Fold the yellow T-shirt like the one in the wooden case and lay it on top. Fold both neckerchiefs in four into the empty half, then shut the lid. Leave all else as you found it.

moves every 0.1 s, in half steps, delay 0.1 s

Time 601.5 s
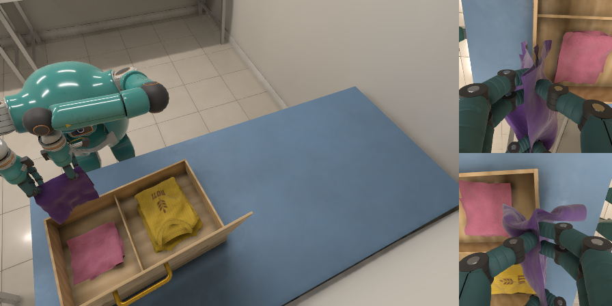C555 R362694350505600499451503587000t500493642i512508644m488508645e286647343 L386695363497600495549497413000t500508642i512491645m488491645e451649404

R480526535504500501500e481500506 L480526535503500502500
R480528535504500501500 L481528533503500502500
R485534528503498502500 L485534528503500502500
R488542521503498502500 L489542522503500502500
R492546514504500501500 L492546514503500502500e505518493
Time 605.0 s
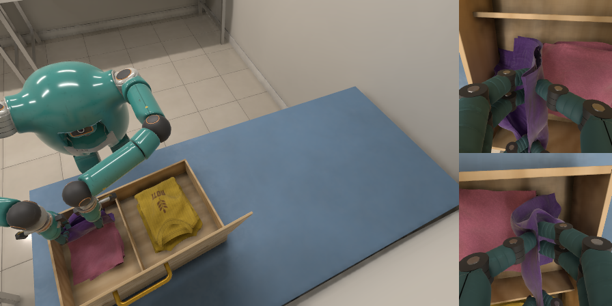C555 R376730327496599515451485586000t500493642i512508644m488508645e305664332 L399732340488599510548515414000t500508642i512491645m488491645e450673394

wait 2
R501498496 L503498495
R503500490 L507498490
R506500485 L509500487
R508500481 L512500484
R512502477 L515500479
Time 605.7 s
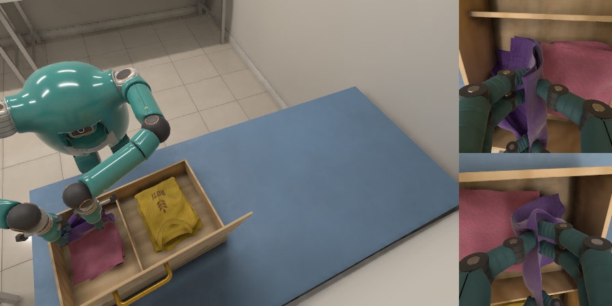C555 R377730325496599515451485586000t500493642i512508644m488508645e307664332 L401732338488599510548515414000t500508642i512491645m488491645e449674393

R514502473 L516502474500500500500
R514504470 L518504471
R515506469 L518506471
R515510469 L518512471
R515516472 L520516472
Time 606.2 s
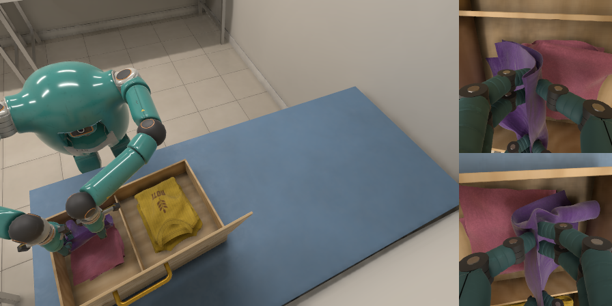C555 R381731317496599515451485586000t500493642i512508644m488508645e313667331 L404733331488599511548515414000t500508642i512491645m488491645e445677391

R514518473 L519518474
R513520472 L516520474
R510520475 L515520476
R508520479 L514520480498500499500
R508518481497500500500 L512520484
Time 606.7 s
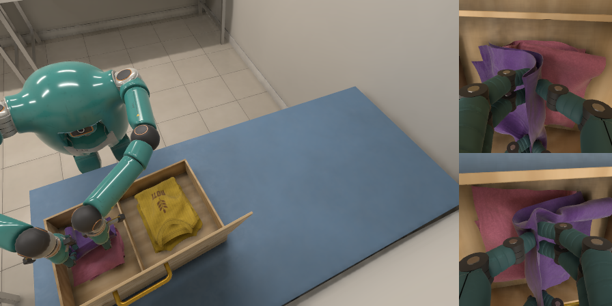C555 R385737311496599515451485586000t500493642i512508644m488508645e319672331 L408739324488599511548515414000t500508642i512491645m488491645e440681388

R506516485 L512518487
R504512488 L510512490
R503510490 L506508492
hold
L504500498498500499500
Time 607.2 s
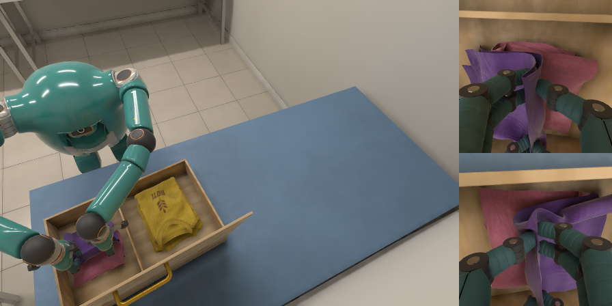C555 R387741308496599515451485586000t500493642i512508644m488508645e322674331 L410742321488599510548515413000t500508642i512491645m488491645e437683387

hold
hold
hold
R496496502 L500496503e505490503
R494492505 L498492506
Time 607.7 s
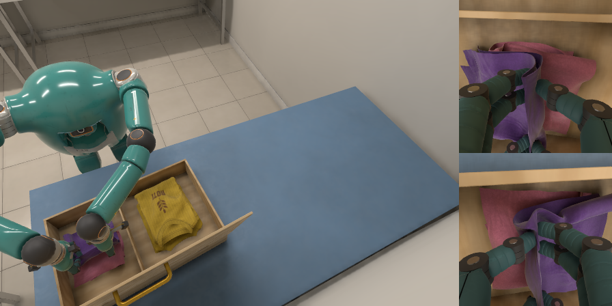C555 R387741308496599514451486586000t500493642i512508644m488508645e322674331 L410742321489599510548514413000t500508642i512491645m488491645e437682387

R493488507502500501500 L497488510502500501500
R490486510 L495486514503500502500
R491484513503500502500 L494484515504500501500
R488482516 L493482517504500501500
R487480518504500501500 L490480520503500502500
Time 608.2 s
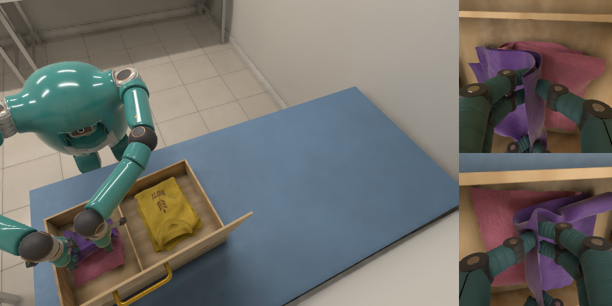C555 R385737311495599516450483585000t500493642i512508644m488508645e319672331 L408739325488598512547517414000t500508642i512491645m488491645e439680388

R486476520506500502500 L489478522503500502500
R485476521505500503500e489478502 L490476525505500503500
R484476526505500503500 L489476526506500502500
R483476527507502505500 L487476528508500503500
R480478528507502505500 L483476530507500505500
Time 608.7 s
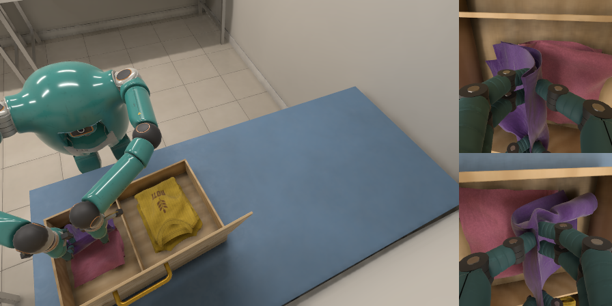C555 R381732318492597521451478584000t500493642i512508644m488508645e316667331 L404733331485597517547522414000t500508642i512491645m488491645e443678390

R482478529508500503500 L485476531507500505500
R482476529508500503500 L486476530508500503500e510486507
R482474529508500506500 L485474528509500504500e505484506
R483474527508500506500 L485474528509500504500e505484506
R485472524509500504500 L489472526508500506500e508490506
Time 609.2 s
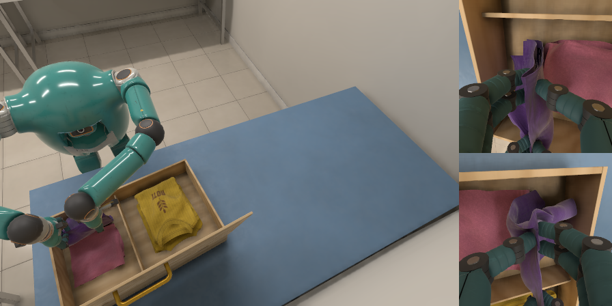C555 R377725326489595528452470583000t500493642i512508644m488508645e312664332 L400727339481595523546530416000t500508642i512491645m488491645e445675391

R485472521509500504500 L488472523508500506500e505492503
R487470518508500506500 L492470519509500504500
R491470513507500505500 L494470515508502503500i500520490
R494470508505500503500 L496470509
R497472505 L498472506503500502500
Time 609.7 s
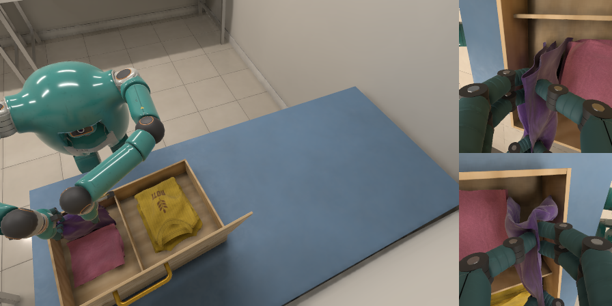C555 R374718330485593534453463580000t500493642i512508644m488508645e311662332 L397720343478593529544536418000t500508642i512491645m488491645e445672392

R498476503503500502500 L499476504
R498478503 L499478504504500501500
R496482502502500501500 L500482503
R497486500502500501500 L500486503
Lt500478487
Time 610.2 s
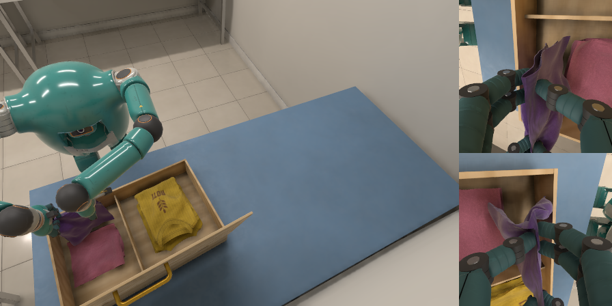C555 R373713331484592536453461579000t500493642i512508644m488508645e312661333 L397715344477592532544539419000t500508642i512491645m488491645e444671392

L502494501
hold
R497498500
hold
hold
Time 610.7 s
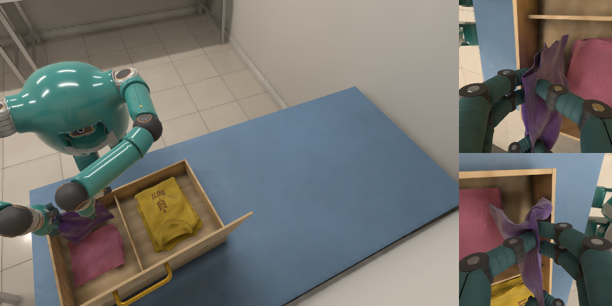C555 R373713331484592536453461579000t500493642i512508644m488508645e312660333 L397715344477592532544539419000t500508642i512491645m488491645e444670392

hold
hold
hold
hold
hold
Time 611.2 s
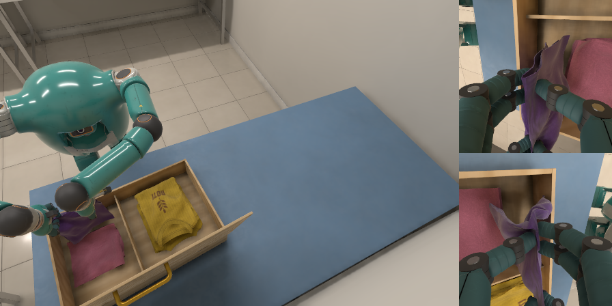C555 R373713331484592536453461579000t500493642i512508644m488508645e312660333 L397715344477592532544539419000t500508642i512491645m488491645e444670392

hold
R497500500 L500502503
R497502505 L498504506
R494506508 L497506508
R493508510 L496506509
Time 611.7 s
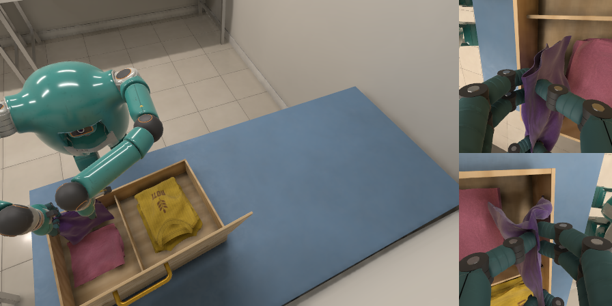C555 R373714332484592536453461579000t500493642i512508644m488508645e311661333 L397716345477592532544539419000t500508642i512491645m488491645e445671392

R493510510 L495508511
R492512511 L493510513
R491512513 L492512514
R490514515 L494514515
R492518511 L496518512e511502505
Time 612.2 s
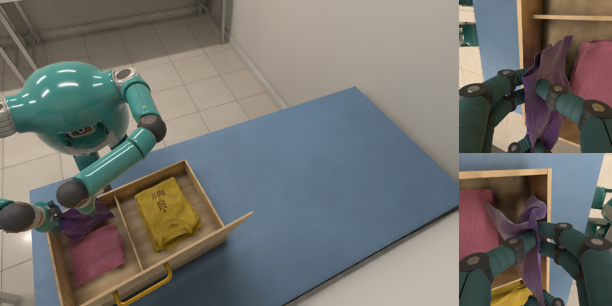C555 R371717335484592536453461579000t500493642i512508644m488508645e308662333 L395719348477592532544539419000t500508642i512491645m488491645e448673393

R493522510 L496524509
R494526505 L497526508
R496526502 L499526504
R503518492 L506518492
R510510480 L514510480
